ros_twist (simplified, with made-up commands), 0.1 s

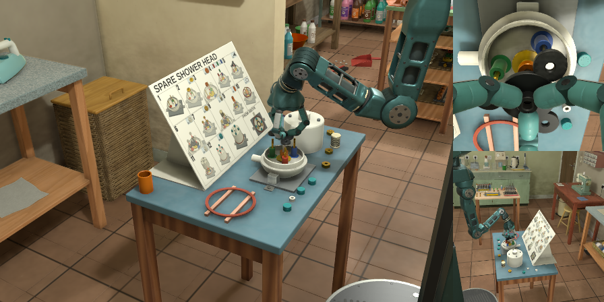R 397 -19 124, 0 0 -100, -66 76 0, 13, tips 0 -15 136, 12 7 135, -13 7 136. Base. Camera 302 1232 766, 18 -86 -48, -98 -19 -2

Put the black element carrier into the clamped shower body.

twist: {linear: {x: 0.001, y: -0.002, z: -0.031}, angular: {x: 0.00, y: 0.00, z: 0.00}}
gripper: {position: 0.000}
thumb: {thumb_x: 0.000, thumb_y: 0.000, thumb_z: 0.000}
index: {index_x: 0.005, index_y: -0.010, index_z: -0.006}
middle: {middle_x: 0.000, middle_y: 0.000, middle_z: 0.000}
cmd_vel: {linear: {x: 0.000, y: 0.000}, angular: {z: 0.00}}
